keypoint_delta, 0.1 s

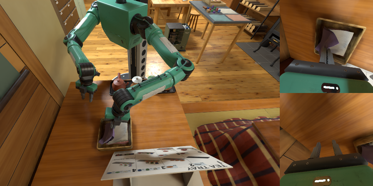R -314 630 483, -21 96 -18, 94 15 -29, 40. L -126 613 295, -32 94 -10, 94 33 8, 2. Base. Camera 725, 2 76 65, 100 -2 0

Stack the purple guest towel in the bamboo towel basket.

R500500500 L512510500489496501498498502 B500500500
